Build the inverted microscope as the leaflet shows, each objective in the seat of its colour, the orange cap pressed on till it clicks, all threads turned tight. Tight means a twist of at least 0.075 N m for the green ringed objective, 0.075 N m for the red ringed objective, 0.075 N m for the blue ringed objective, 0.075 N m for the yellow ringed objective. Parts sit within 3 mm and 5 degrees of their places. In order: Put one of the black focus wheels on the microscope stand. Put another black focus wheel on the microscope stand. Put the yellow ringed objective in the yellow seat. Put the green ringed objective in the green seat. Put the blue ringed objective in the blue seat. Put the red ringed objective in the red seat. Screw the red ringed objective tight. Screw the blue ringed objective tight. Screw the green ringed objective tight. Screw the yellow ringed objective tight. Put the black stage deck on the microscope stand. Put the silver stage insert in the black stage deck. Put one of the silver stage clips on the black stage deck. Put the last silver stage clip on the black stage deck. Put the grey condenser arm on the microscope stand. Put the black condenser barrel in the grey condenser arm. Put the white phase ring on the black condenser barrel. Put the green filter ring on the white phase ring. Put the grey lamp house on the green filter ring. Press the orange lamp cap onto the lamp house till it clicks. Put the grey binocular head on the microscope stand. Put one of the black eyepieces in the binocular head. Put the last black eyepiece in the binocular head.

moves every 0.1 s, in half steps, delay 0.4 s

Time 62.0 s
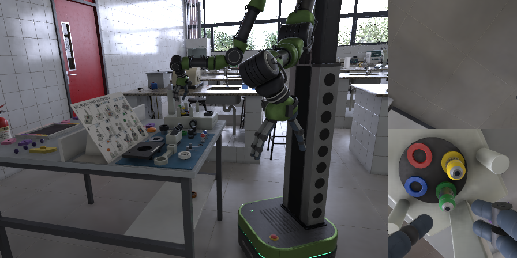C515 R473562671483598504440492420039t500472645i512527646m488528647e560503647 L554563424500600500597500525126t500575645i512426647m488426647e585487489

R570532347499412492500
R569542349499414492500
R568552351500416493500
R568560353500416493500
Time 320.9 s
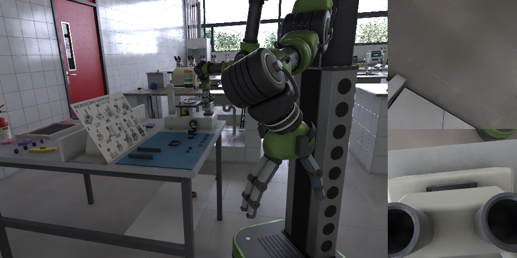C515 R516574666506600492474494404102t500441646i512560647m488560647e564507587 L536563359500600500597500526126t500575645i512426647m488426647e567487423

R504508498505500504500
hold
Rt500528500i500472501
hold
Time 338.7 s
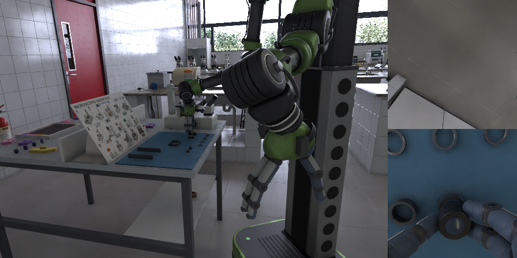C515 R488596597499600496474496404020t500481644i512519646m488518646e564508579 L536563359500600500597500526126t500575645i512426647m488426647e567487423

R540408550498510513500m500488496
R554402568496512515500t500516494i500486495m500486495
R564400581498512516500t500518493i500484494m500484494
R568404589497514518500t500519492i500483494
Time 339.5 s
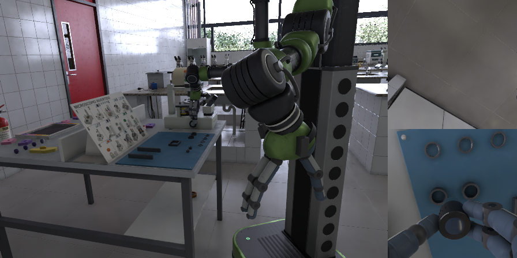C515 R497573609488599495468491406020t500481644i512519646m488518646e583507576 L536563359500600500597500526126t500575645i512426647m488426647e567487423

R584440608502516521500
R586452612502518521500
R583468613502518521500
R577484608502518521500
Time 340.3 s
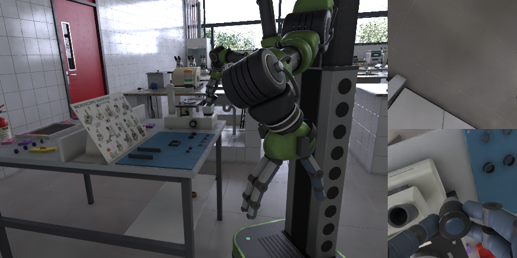C515 R522552642465594497455480413020t500481644i512519646m488518646e584505560 L536564358500600500597500526126t500575645i512426647m488426647e567487423

hold
hold
hold
R502502501
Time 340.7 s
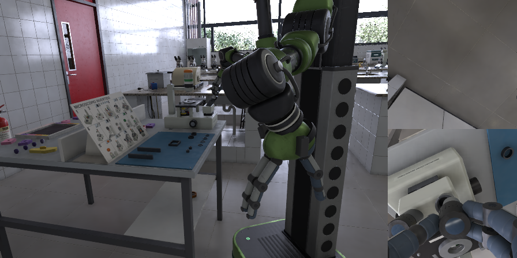C515 R529552653457590501451477416020t500481644i512519646m488518646e580506560 L536563359500600500597500526126t500575645i512426647m488426647e567487423

R500506503
R498510503
R496512505500500503500
R494512505
R494512505500500503500
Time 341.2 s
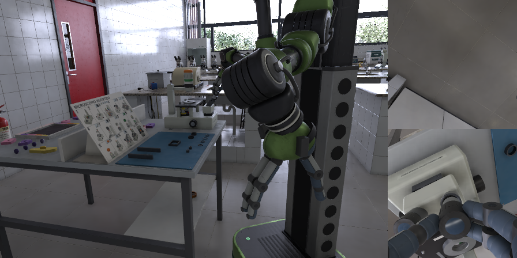C515 R529552653457590502451478416020t500481644i512519646m488518646e580506560 L536563359500600500597500526126t500575645i512426647m488426647e567487423

R494512505
R494512505
R495510504
R495504504
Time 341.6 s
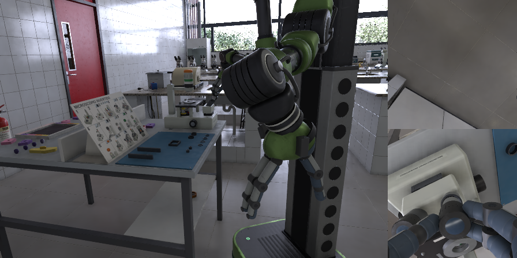C515 R528554654456590502451477416020t500481644i512519646m488518646e580506560 L536563359500600500597500526126t500575645i512426647m488426647e567487423

R496500505
R496498505
R500502503504500508500
R503506500508502516500
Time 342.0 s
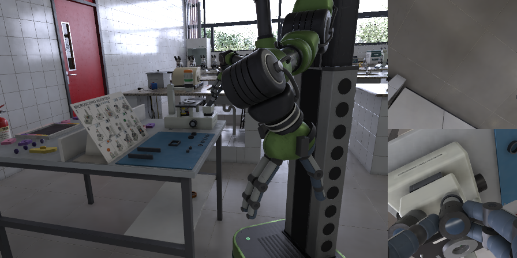C515 R527556654455590502451477416020t500481644i512519646m488518646e580506561 L536563359500600500597500526126t500575645i512426647m488426647e567487423

R505512496512504521500t500518493m500483493
R505514496513506522500
R504516498512506521500
R503516500510504517500
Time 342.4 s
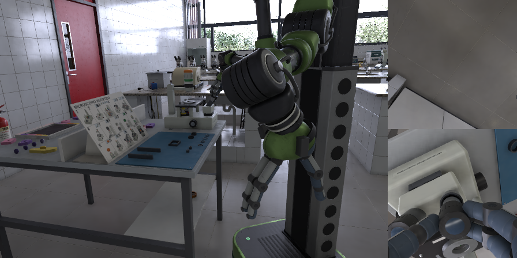C515 R526556655454589503451477416020t500481644i512519646m488518646e580506560 L536563359500600500597500526126t500575645i512426647m488426647e567487423

R500516500508504513500
R496514502
R495514504
R495512504
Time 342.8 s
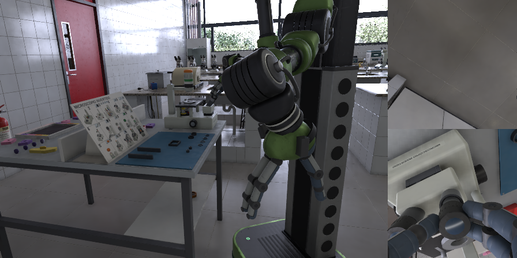C515 R526558654444582510452477415020t500481644i512518646m488518646e581504554 L536564358500600500597500526126t500575645i512426647m488426647e567487423

R495512504
R495510504
hold
hold
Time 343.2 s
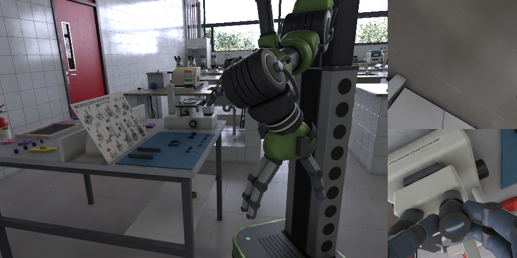C515 R525561654441579513452477415020t500481644i512518646m488518646e582504553 L536563359500600500597500526126t500575645i512426647m488426647e567487423

hold
Rt500513496i500488496m500488496
Rt500504499i500496499m500496499
Rt500499500i500501500m500501500
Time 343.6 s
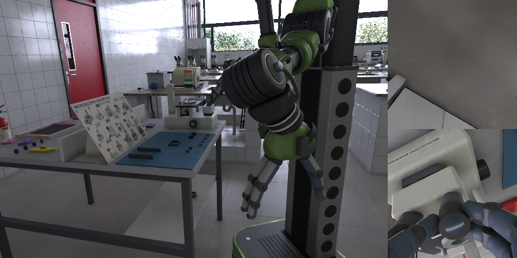C515 R525562654441579513452478415020t500481644i512518646m488517646e582504553 L536563359500600500597500526126t500575645i512426647m488426647e567487423

Rt500498500i500502500m500502500
Rt500497500i500503500m500503500
Rt500496500i500505500m500505500
Rt500485500i500514500m500516500
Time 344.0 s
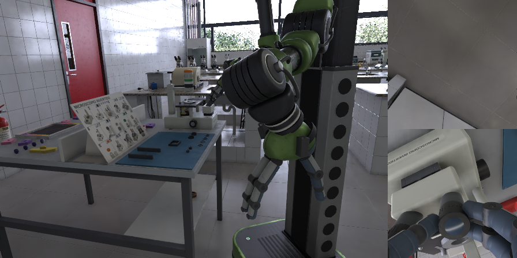C515 R524562654440579513452478415021t500480645i512519646m488518646e582504554 L536564358500600500597500526126t500575645i512426647m488426647e567487423

Rt500482500i500518500m500520499
Rm500516500
Rt500492500
hold
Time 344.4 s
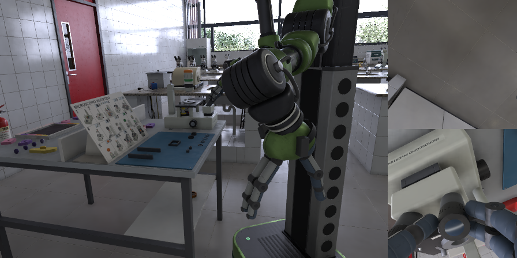C515 R524562654441579513452478415029t500476645i512523646m488522647e582504554 L536563359500600500597500526126t500575645i512426647m488426647e567487423

Rm500501500
R503498502
R506494502
R512484497
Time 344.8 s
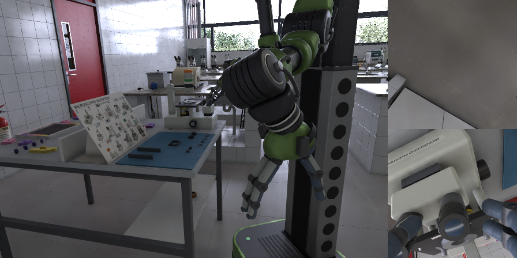C515 R524562654441579513452478415063t500459645i512539646m488540647e582504554 L536563359500600500597500526126t500575645i512426647m488426647e567487423

R522458487
R534430475
R543406457
R545398447
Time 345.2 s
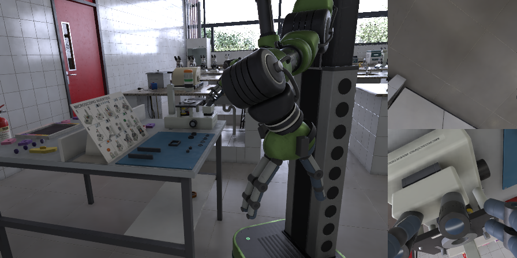C515 R525561654441579513452478415063t500459645i512539646m488540647e582504553 L536563359500600500597500526126t500575645i512426647m488426647e567487423

R536414449
R526440462
R516468479
R508488493
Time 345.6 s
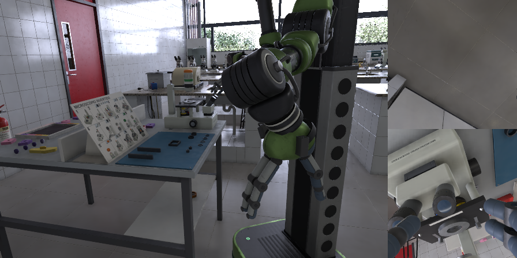C515 R531548648441579513451478415064t500459645i512539646m488540647e583501545 L536563359500600500597500526126t500575645i512426647m488426647e567487423

hold
hold
hold
hold
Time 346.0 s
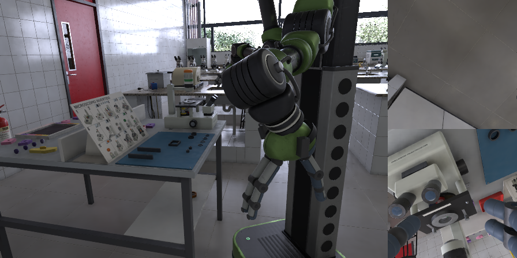C515 R534540643441579513451478415064t500459645i512539646m488540647e583498539 L536564358500600500597500526126t500575645i512426647m488426647e567487423

hold
hold
hold
hold
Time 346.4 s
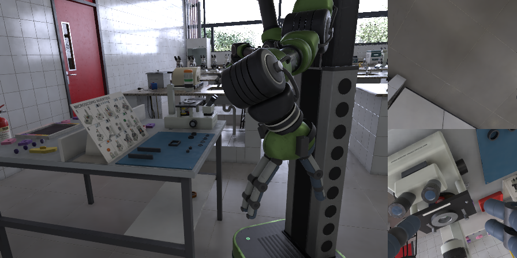C515 R534540643441579513452478415064t500459645i512539646m488540647e583498539 L536563359500600500597500526126t500575645i512426647m488426647e567487423

hold
hold
hold
hold
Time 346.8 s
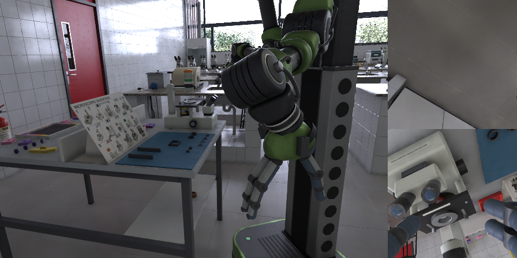C515 R534540643441579513452478415064t500459645i512539646m488540647e583498539 L536563358500600500597500526126t500575645i512426647m488426647e567487423

hold
hold
hold
hold
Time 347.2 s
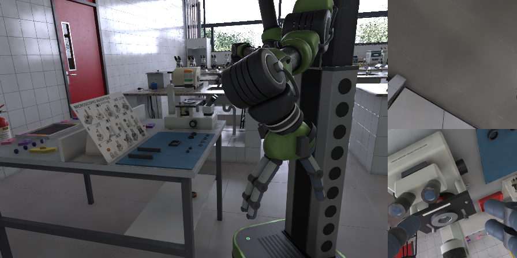C515 R534540643441579513452478415064t500459645i512539646m488540647e583498539 L536563359500600500597500526126t500575645i512426647m488426647e567487423

done
